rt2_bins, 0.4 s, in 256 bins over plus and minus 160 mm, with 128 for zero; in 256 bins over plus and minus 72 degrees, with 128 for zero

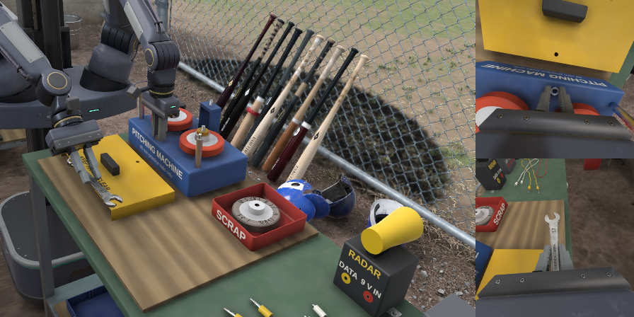R 675 -120 128, 74 11 -66, 14 -99 0, 17. L 520 123 111, 0 0 -100, -99 -14 0, 16. Base. Camera 1578 -410 736, -69 53 -50, 55 83 11

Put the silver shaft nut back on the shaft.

0 128 128 128 128 128 128 255 131 131 162 129 128 143 255 128 128 128
